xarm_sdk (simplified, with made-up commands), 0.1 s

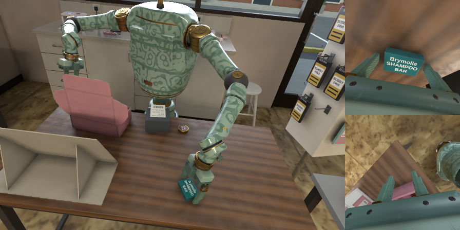R 438 -279 151, 20 -1 -98, -98 0 -20, 40. L 529 509 19, 20 -15 -97, 58 82 -1, 104. Base. Camera 1002 687 686, -71 -42 -57, -56 83 8
right.set_servo_cartesian([438.3, -279.4, 150.6, -168.3, -0.7, -90.1])
right.set_gripper_position(313)
left.set_servo_cartesian([529.2, 509.2, 18.9, -179.6, 14.7, 144.8])
left.set_gripper_position(806)
base.move(0.0, 0.0, 0.0)

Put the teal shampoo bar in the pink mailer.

right.set_servo_cartesian([438.2, -279.4, 150.5, -168.3, -0.7, -90.1])
left.set_servo_cartesian([529.6, 509.2, 19.3, -179.6, 14.7, 144.8])
left.set_gripper_position(582)
base.move(0.0, -0.1, 0.0)
